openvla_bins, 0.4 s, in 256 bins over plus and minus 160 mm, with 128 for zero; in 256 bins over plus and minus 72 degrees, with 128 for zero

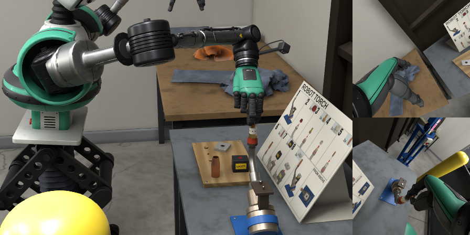R 201 6 1294, 1 93 37, 0 37 -93, 0, tips 5 45 121, 22 45 123, 5 54 125, -10 43 56, -22 42 51. L 36 -406 1839, 2 93 37, -100 5 -7, 96, tips 15 12 123, 21 -106 124, 4 -106 125, -13 -107 122, -28 -104 102. Base. Camera 777, -2 -93 -38

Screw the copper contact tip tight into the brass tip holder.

128 126 127 128 125 127 101 126 93 136 130 155 132 129 156 134 128 127 134 128 126 133 128 128 128 128 128 128 255 128 128 128 128 128 128 128 128 128 128 128 128 128 128 128 128 128 128
